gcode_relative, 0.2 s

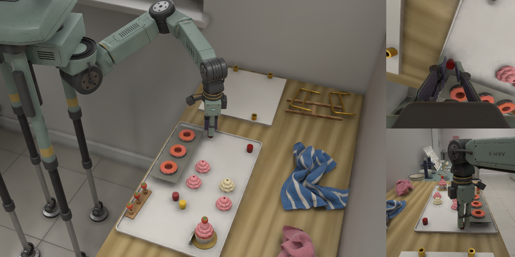R 680 -48 862, 0 0 -100, 17 -98 0, 20. Camera 783 -1217 1940, -10 73 -68, 99 14 0

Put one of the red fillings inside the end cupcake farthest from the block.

G91 G1 X-0.6 Y-0.3 Z7.3 A0.0 B0.0 C0.0 S20.1
